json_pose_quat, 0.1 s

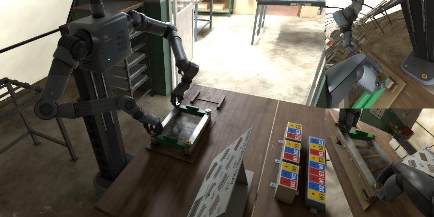R 393 -143 99, 0 0 -100, 88 47 1, 18, tips 16 30 123, 25 64 124, 6 65 124, -14 43 56. L 397 151 97, -1 0 -100, 31 95 0, 18, tips 18 -31 123, 25 -67 124, 6 -65 124, -14 -43 56. Base. Camera 916 -933 893, -41 71 -57, 88 46 -6
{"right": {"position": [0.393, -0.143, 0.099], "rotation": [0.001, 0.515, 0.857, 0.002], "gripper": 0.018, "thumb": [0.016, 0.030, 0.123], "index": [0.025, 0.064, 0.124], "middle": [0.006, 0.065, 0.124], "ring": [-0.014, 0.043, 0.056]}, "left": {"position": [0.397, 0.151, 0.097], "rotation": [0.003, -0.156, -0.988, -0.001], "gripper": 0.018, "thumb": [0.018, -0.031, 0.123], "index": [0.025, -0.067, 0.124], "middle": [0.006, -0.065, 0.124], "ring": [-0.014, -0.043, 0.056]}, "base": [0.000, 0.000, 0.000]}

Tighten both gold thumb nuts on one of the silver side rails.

{"right": {"position": [0.393, -0.145, 0.099], "rotation": [0.004, 0.544, 0.839, -0.001], "gripper": 0.003, "thumb": [0.023, 0.060, 0.111], "index": [0.024, 0.050, 0.119], "middle": [0.006, 0.049, 0.117]}, "left": {"position": [0.396, 0.150, 0.098], "rotation": [0.003, -0.160, -0.987, -0.001], "gripper": 0.003, "thumb": [0.017, -0.057, 0.112], "index": [0.024, -0.052, 0.119], "middle": [0.006, -0.052, 0.119], "ring": [-0.013, -0.043, 0.056]}}
